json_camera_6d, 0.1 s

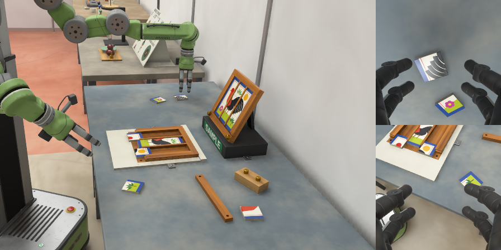R -298 49 1139, 48 46 75, 66 37 -65, 70, tips 18 -43 146, 18 43 145, -18 43 146, -18 -43 145. L -15 -180 1825, -7 90 44, 3 44 -90, 70, tips 18 42 145, 18 -43 145, -18 -43 145, -18 42 146. Base. Camera 1510, 7 -90 -44
{"right": {"position": [-0.298, 0.049, 1.139], "rotation": [0.579, -0.806, 0.124, 0.659, 0.373, -0.653], "gripper": 0.070, "thumb": [0.018, -0.043, 0.146], "index": [0.018, 0.043, 0.145], "middle": [-0.018, 0.043, 0.146], "ring": [-0.018, -0.043, 0.145]}, "left": {"position": [-0.015, -0.180, 1.825], "rotation": [0.997, 0.054, 0.059, 0.029, 0.439, -0.898], "gripper": 0.070, "thumb": [0.018, 0.042, 0.145], "index": [0.018, -0.043, 0.145], "middle": [-0.018, -0.043, 0.145], "ring": [-0.018, 0.042, 0.146]}, "base": [0.000, 0.000, 0.000]}

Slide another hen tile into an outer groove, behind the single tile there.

{"right": {"position": [-0.298, 0.049, 1.139], "rotation": [0.580, -0.805, 0.125, 0.659, 0.373, -0.653], "gripper": 0.070, "thumb": [0.018, -0.043, 0.145], "index": [0.018, 0.043, 0.145], "middle": [-0.018, 0.042, 0.145], "ring": [-0.018, -0.042, 0.145]}, "left": {"position": [-0.010, -0.178, 1.847], "rotation": [0.961, -0.062, 0.270, 0.269, 0.445, -0.854], "gripper": 0.070, "thumb": [0.018, 0.043, 0.146], "index": [0.018, -0.043, 0.145], "middle": [-0.018, -0.043, 0.145], "ring": [-0.018, 0.042, 0.145]}, "base": [0.000, 0.000, 0.000]}
